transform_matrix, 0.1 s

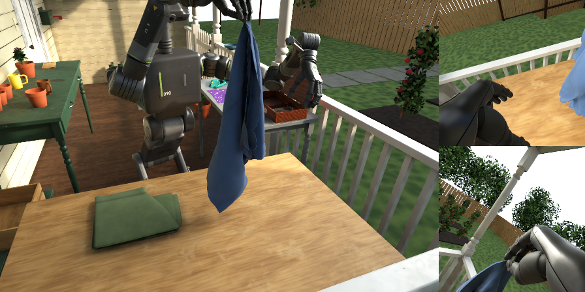R 559 0 676, 47 50 -72, 57 45 69, 0, tips 13 46 121, 21 56 125, 3 56 125, -12 50 122, -28 52 110. L 556 272 388, -10 -40 -91, -99 14 5, 84, tips 16 1 126, 21 -98 126, 4 -99 125, -12 -100 122, -28 -98 106. Base. Camera 1219 -529 756, -72 49 -50, 56 83 0
right matrix: -0.670 0.571 0.475 0.559 0.739 0.448 0.504 0.000 0.075 0.688 -0.722 0.676; gripper: 0.000; thumb: 0.013 0.046 0.121; index: 0.021 0.056 0.125; middle: 0.003 0.056 0.125; ring: -0.012 0.050 0.122; little: -0.028 0.052 0.110
left matrix: -0.108 -0.989 -0.098 0.556 -0.908 0.138 -0.396 0.272 0.405 0.046 -0.913 0.388; gripper: 0.084; thumb: 0.016 0.001 0.126; index: 0.021 -0.098 0.126; middle: 0.004 -0.099 0.125; ring: -0.012 -0.100 0.122; little: -0.028 -0.098 0.106
base: 0.000 0.000 0.000

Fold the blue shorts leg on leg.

right matrix: -0.733 0.518 0.441 0.556 0.675 0.476 0.564 0.004 0.082 0.711 -0.698 0.678; thumb: 0.020 0.076 0.103; index: 0.020 0.033 0.115; middle: 0.004 0.045 0.120; little: -0.027 0.052 0.110
left matrix: -0.120 -0.986 -0.113 0.560 -0.880 0.158 -0.447 0.274 0.459 0.046 -0.887 0.387; gripper: 0.085; thumb: 0.016 0.006 0.125; index: 0.021 -0.099 0.125; middle: 0.004 -0.097 0.125; ring: -0.012 -0.099 0.122; little: -0.028 -0.099 0.105
